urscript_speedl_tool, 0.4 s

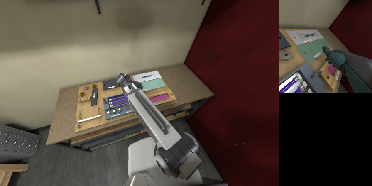R -41 670 544, -1 100 -1, 84 1 54, 0, tips 63 97 80, 24 90 110, 5 94 116, -14 91 112, -34 83 97. Base. Camera 1658, 0 80 60, 100 0 0

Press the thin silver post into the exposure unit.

speedl(in_tool([0.004, 0.012, 0.023, -0.13, 0.00, 0.00]), a=5)
rq_move(255)
set_thumb([0.000, 0.000, 0.000])
set_index([-0.003, -0.040, -0.008])
set_middle([0.000, -0.041, -0.007])
set_ring([0.002, -0.044, -0.010])
set_little([0.006, -0.036, -0.008])
set_base([0.000, 0.000, 0.000])
